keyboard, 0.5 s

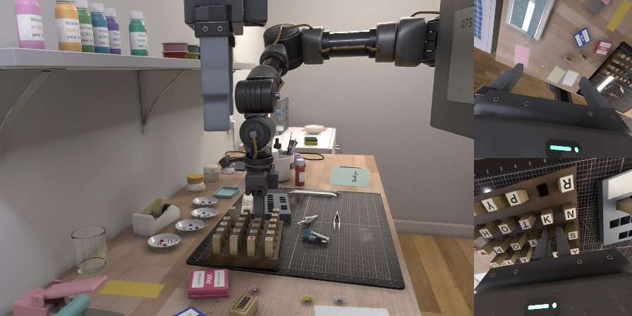R 46 340 872, 1 100 0, 18 0 98, 14. L -16 35 378, 0 100 0, 2 0 100, 110. Base. Camera 1106, 0 22 98, 100 2 0

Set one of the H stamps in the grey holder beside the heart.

R> d1 r43 w2 e1 x4
